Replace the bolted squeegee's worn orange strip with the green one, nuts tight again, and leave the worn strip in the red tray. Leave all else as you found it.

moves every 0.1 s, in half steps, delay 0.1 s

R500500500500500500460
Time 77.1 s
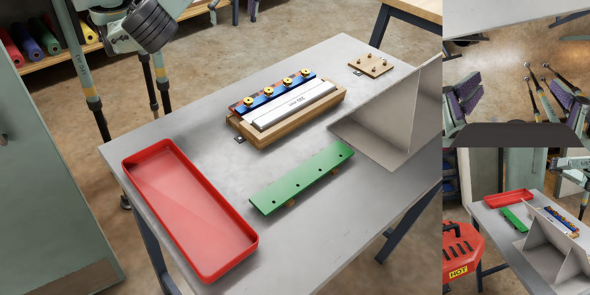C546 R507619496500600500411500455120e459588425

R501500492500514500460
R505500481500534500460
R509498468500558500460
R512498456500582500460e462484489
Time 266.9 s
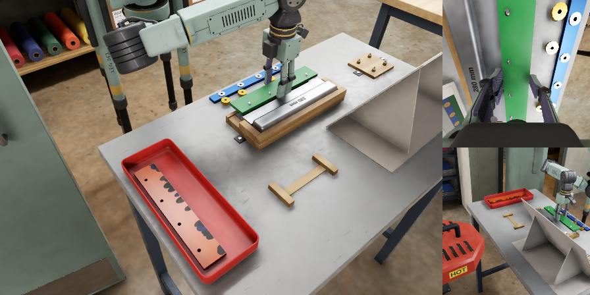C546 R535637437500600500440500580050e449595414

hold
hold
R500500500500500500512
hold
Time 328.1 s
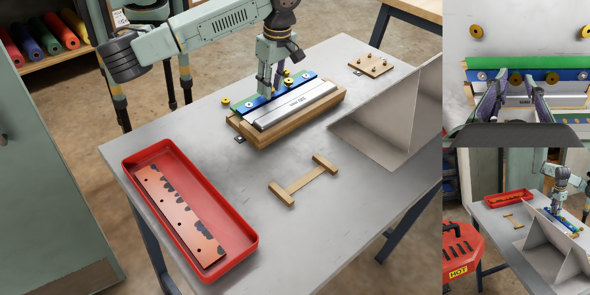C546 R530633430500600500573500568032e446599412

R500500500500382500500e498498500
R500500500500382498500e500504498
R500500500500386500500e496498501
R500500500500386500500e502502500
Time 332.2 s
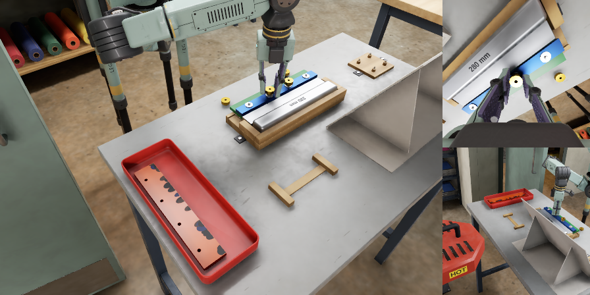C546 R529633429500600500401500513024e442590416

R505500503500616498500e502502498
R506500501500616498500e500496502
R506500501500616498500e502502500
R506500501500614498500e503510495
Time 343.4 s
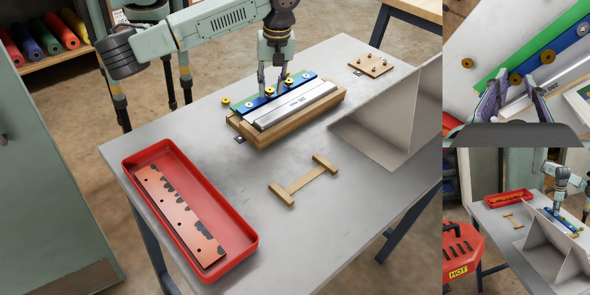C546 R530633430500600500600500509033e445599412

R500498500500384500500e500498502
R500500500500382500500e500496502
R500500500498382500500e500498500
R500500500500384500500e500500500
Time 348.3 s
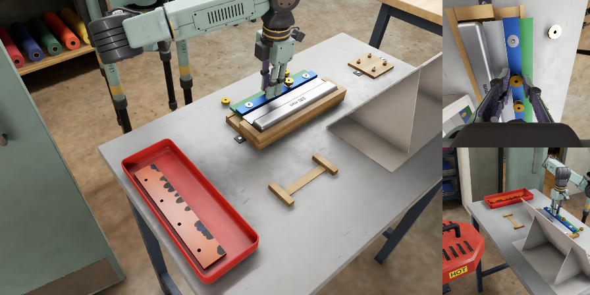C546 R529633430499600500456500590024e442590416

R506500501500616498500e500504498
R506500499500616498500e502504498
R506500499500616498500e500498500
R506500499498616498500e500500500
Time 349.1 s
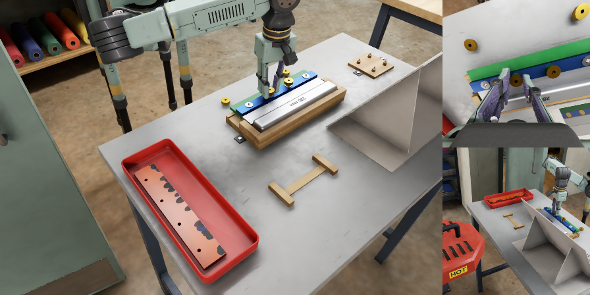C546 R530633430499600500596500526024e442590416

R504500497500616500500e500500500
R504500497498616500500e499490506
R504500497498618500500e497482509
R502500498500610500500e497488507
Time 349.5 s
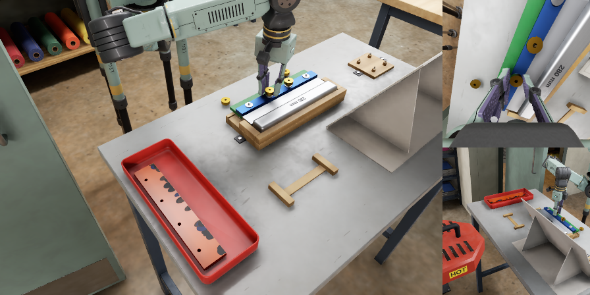C546 R530634430500600500582500443024e442589416

R502500498500566500500
R502500498500524500500
hold
hold
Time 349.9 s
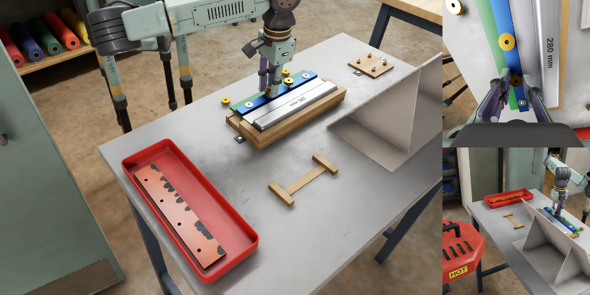C546 R530634430500600500542500409024e442587418

R500500498500500500510
R500500498500500500509
R500500500500498500500
R500500500
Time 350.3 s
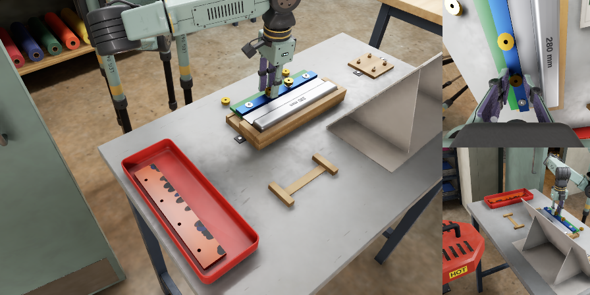C546 R530634430500600500541500409031e442587418

R500500500500496500500
R500500500500476500500
R500500500500452500500
R500500500500422500500e509538480
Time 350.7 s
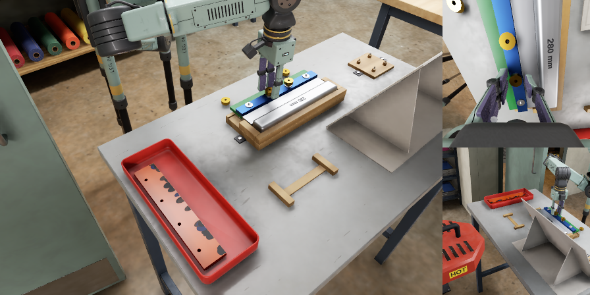C546 R530634430500600500548500412033e442588417

R502500500500400500500
R502500500500390500500
R500500500500388500500
R500500500500386500500e505518493
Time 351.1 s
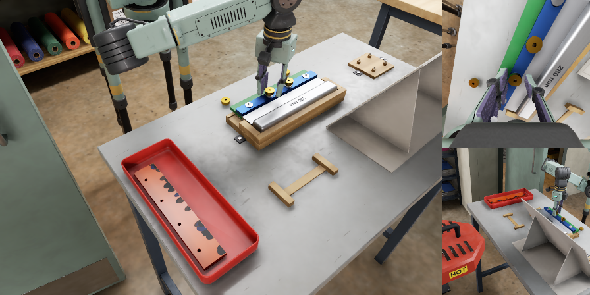C546 R530633430500600500593500464033e444596413

R500500500500388500500
R500500500500386500500e498498500
R500502500500386500500
R498500500500388500500e496498501
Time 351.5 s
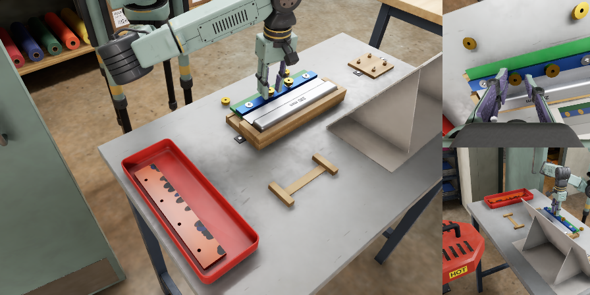C546 R530634430500600500588500547033e446599412

R500500500500386500500e496494503
R500498500500388500500e496492503
R500500502500388500500e500500500
R500502500500388500500e498500500
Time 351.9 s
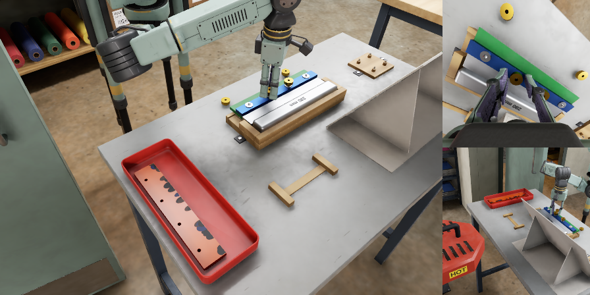C546 R530633430500600500521500598033e445599412

R500500500500386500500e500504498
R500500500500390500500e498498500
R500500500500396500500
R500500500500434500500
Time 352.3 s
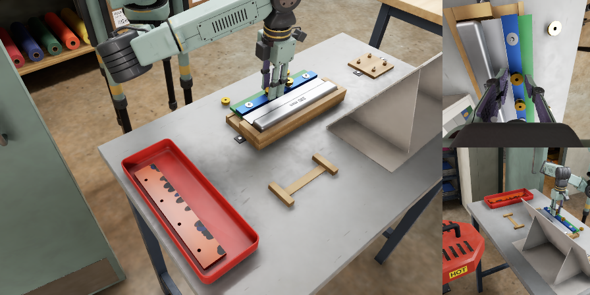C546 R530634430500600500441500580033e445599412

hold
hold
hold
R500500500500500500482
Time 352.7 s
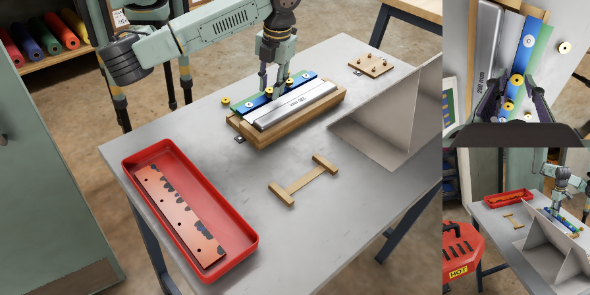C546 R530633430500600500420500560033e446601412

hold
hold
hold
hold
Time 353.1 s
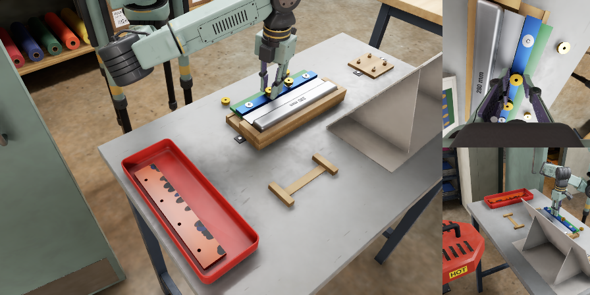C546 R530634430500600500420500560025e446601412

hold
hold
hold
R502500498500512498500
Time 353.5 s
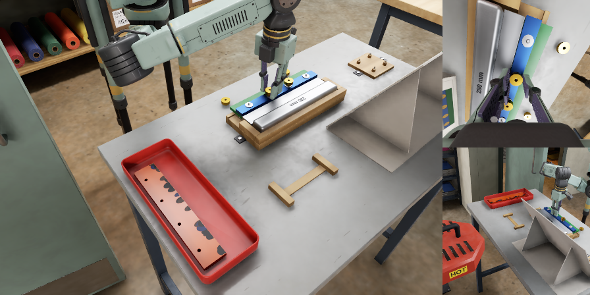C546 R530634430499600500420500560024e446601412

R502500498500534498500
R504500497500564500500
R504500497500592500500
R502500498500606500500
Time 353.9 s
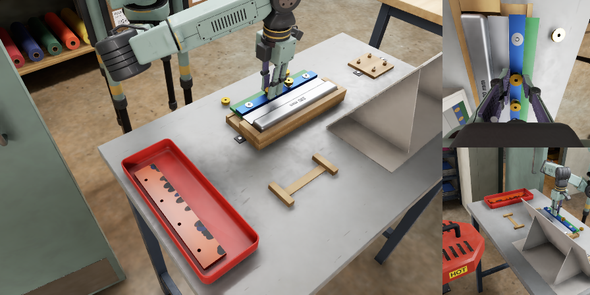C546 R530634430499600500445499583023e445598412

R502500498500614500500
R502500498498614500500e494476511
R502500500498614500500e497488507
R502500500500612500500e500500500
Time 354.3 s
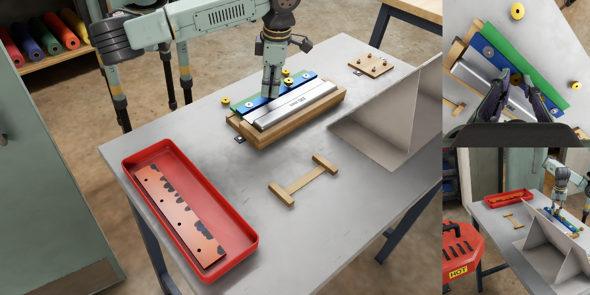C546 R530634430500600500525500597023e443591415

R502500500498612500500e500500500
R502500500498610500500e500498500
R502500500500610500500e498494502
R502500500500586500500e502504498
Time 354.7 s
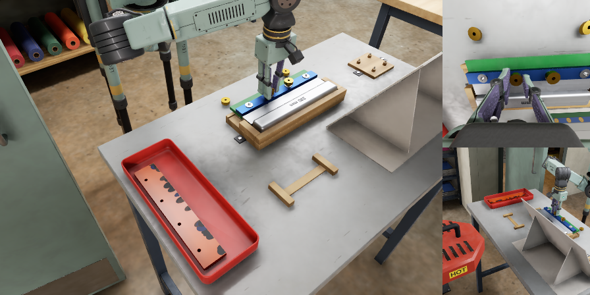C546 R530634430500600500588500547024e443591416

R502500502500546500500
R502500500
hold
hold
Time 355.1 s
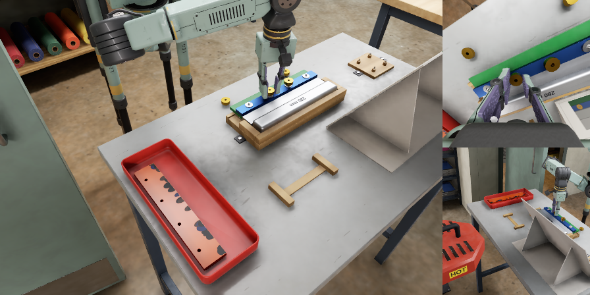C546 R530634430499600500598501519023e443591415

R502500500500536498500e497492505
R502500500500566498500e500504498
R502500500500550498500
R504500499500518500500e504506497
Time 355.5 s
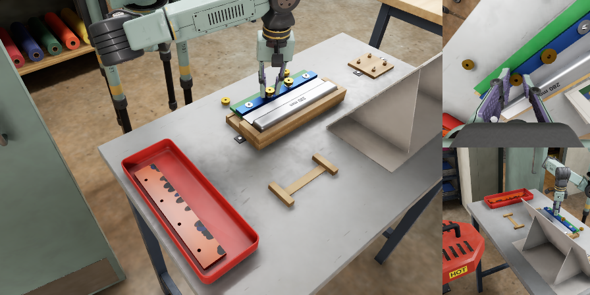C546 R530634430500600500600500491024e442591415

hold
hold
R502500500500502500512
hold
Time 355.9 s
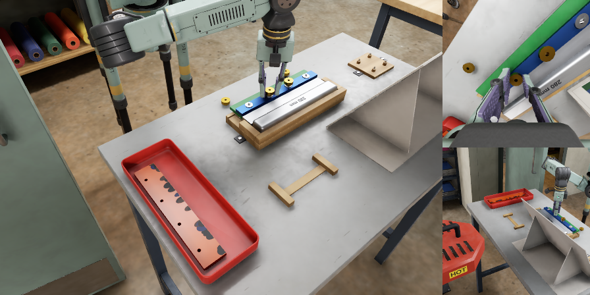C546 R530634430500600500599500488023e443592415

hold
hold
R500500500
hold
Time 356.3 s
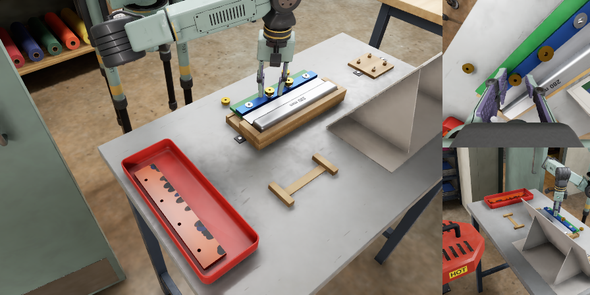C546 R530634430500600500599500487036e443592415

R500496500500498500500
R494480501500490500500
R488466504500476500500
R475476506500442500500
R459492508500410500500
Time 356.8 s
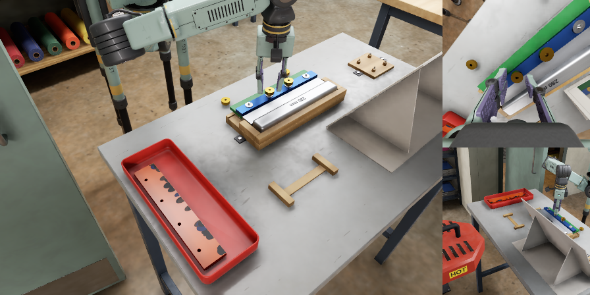C546 R529630430500600500600500496036e443591415

R451502507500394500500e464532487
R451502507500390500500e459518494
R449500510500386502500e456508501
R449500510500386502500e452500505
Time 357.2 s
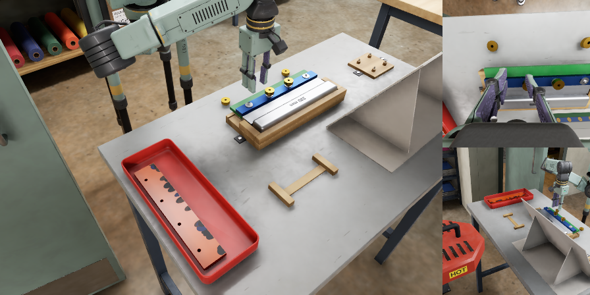C546 R519629432501600500576500565036e435597413

R449502510500388500500e447496510
R449500512500388500500e447494512
R451502509500388502500e451496513
R455504509500388502500e457502510
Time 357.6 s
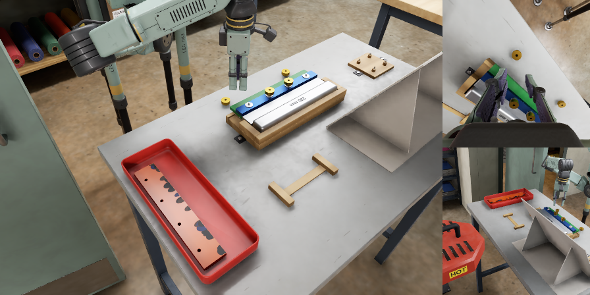C546 R508629434501600499501501600036e424597415

R470518504500392502500e468510505
R484530502500400502500e478506503
R496530501500424502500e490512498
R498522500500448500500e499522492
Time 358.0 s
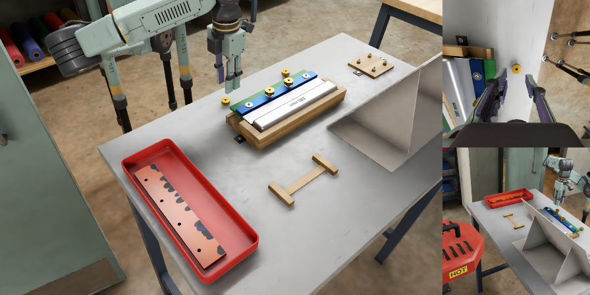C546 R501633435500600500428500569036e416598417

R500512500500472500500
hold
hold
hold
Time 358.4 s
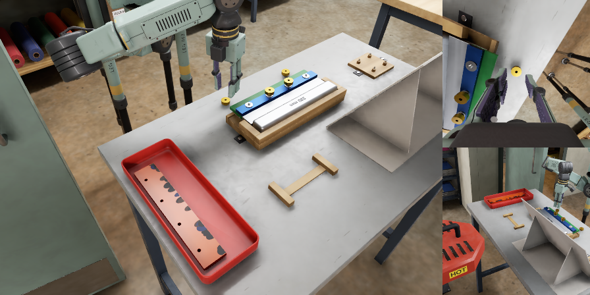C546 R501636435500600500413500550036e416601415

hold
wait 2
R500514498
R499530496e489496506
R497536496e482484513
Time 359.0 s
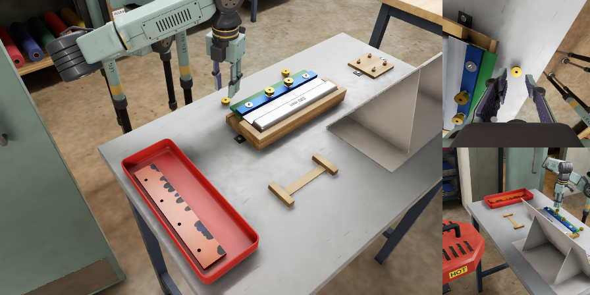C546 R501637435500600500413500550036e416601415

R498534498e485492508
R500528500e494504501
R500522500
R500512500
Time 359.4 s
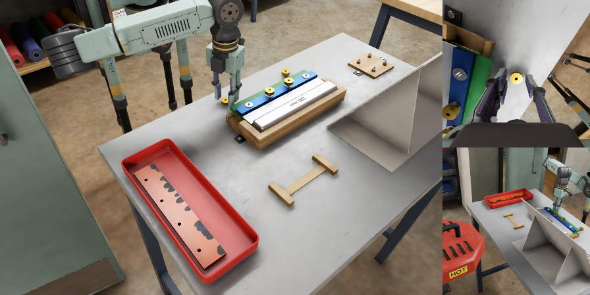C546 R501644435500600500413500550036e414600417

hold
hold
R500500500502500500479
hold
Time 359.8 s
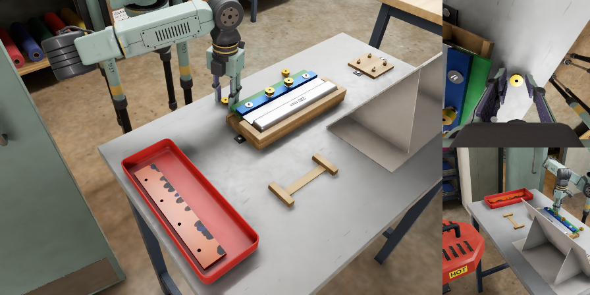C546 R501646435500600500413500550036e413601417

R500500500500500500500
hold
hold
hold
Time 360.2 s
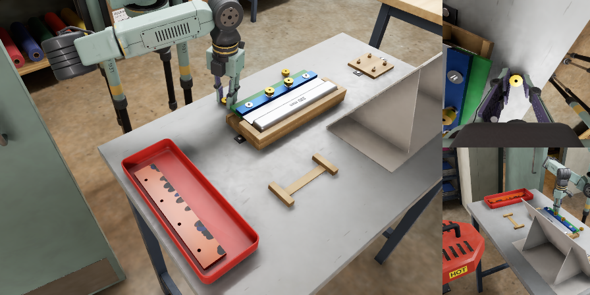C546 R500646435500600500413500550024e413601416

hold
hold
R500488500500498500500
R500468500500496500500
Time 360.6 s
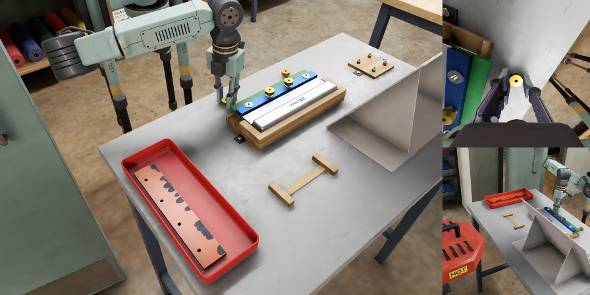C546 R500645435500600500413500550023e413601416

R500450500500474500500
R500446500500440500500
R503448495500414500500e516492498
R509452491500402502500e515468508
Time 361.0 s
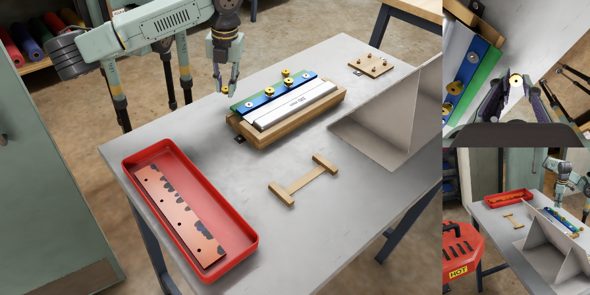C546 R501635434501600500402501521023e415601416

R522462483498394500500e528484498
R540484470500394500500e541496490
R551502462500396500500e547498489
R555504460498396498500e549502489
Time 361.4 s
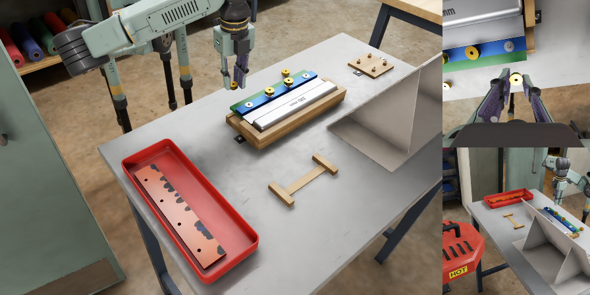C546 R507629429499600501416500445023e421597415

R553502460498396498500e552518484
R547502463498404498500e549516487
R538504470498422498500e534498497
R529502479498444498500e524498498
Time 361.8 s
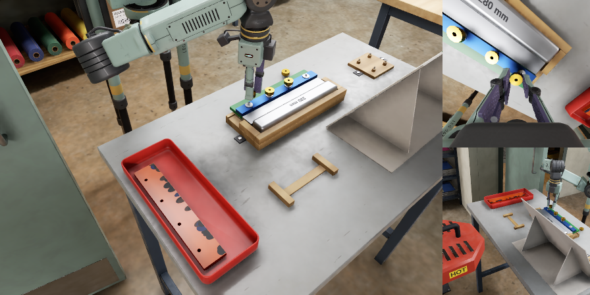C546 R518629421500600501475501403023e432599413

R516502487500466500500e516504498
R505500495500486500500e508502499
R502500500
hold
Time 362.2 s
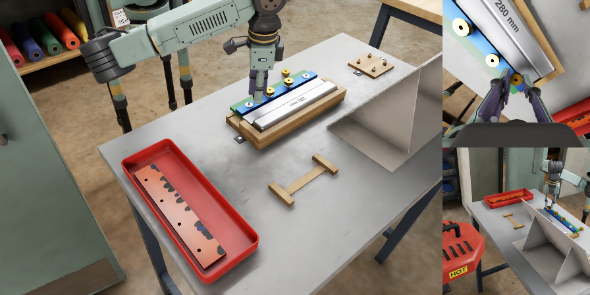C546 R521629419500600500496500400023e436599412

R500500500
hold
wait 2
R490502501
R478506501
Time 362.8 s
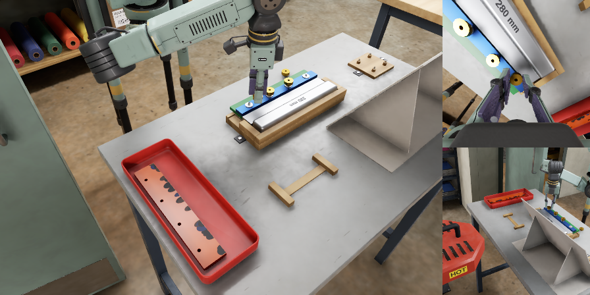C546 R521629419500600500496500400023e436599412

R476506502
R480506501
R488510500
R496514501
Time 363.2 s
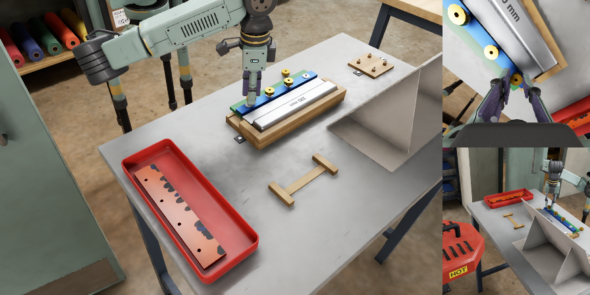C546 R516631419500600500496500400023e431601412

R500512500
hold
hold
R500500500
R500494500
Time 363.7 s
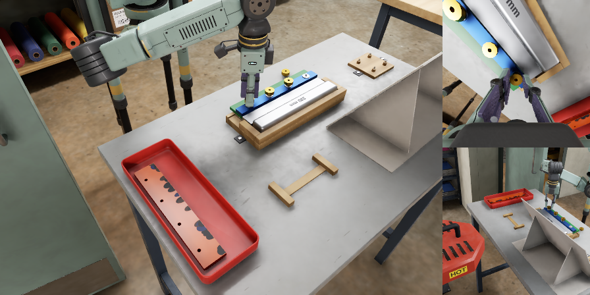C546 R516632419500600500496500400023e431602412

R500492500
hold
hold
hold
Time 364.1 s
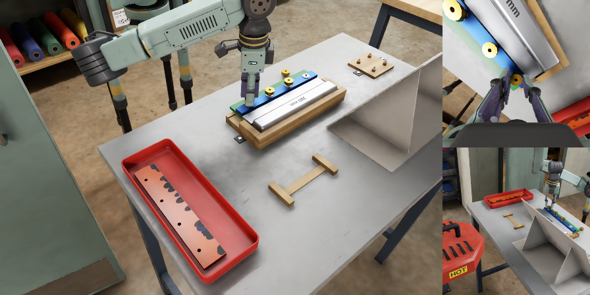C546 R516632419500600500496500400023e431601412

hold
hold
hold
R500502500
R500504500
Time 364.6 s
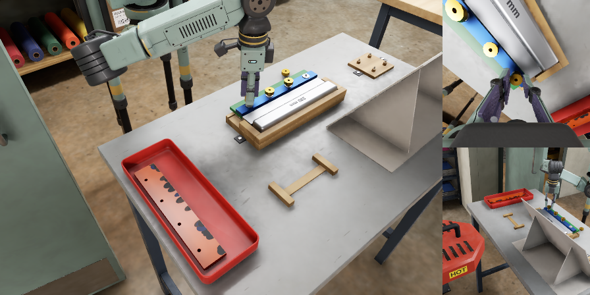C546 R516631419500600500496500400023e431601412

R500504500
R500506500
R500506500
R500506500
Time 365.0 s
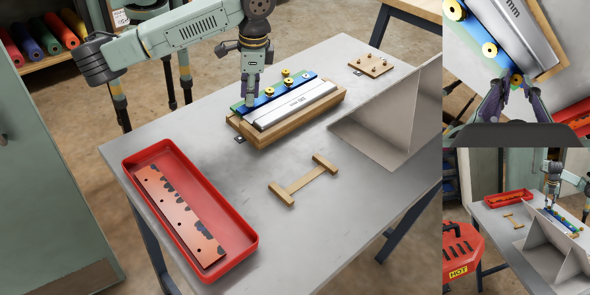C546 R516632419500600500496500400023e431602412

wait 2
R500506500500524500500
R500506500500550500500
R500506500500580500500
R502506500500604500500e485458518
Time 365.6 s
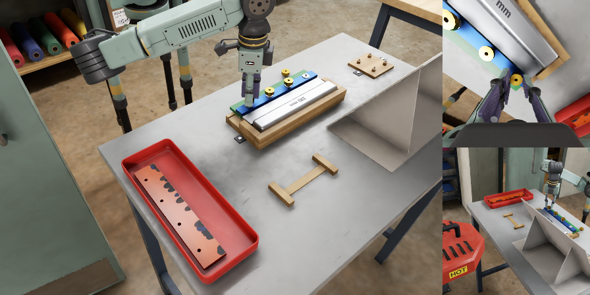C546 R516632419500600500478500403023e430600413

R500506500500616500500
R502506500500618500500
R502506500502616500500e495484509
R502506500500618500500e498502500
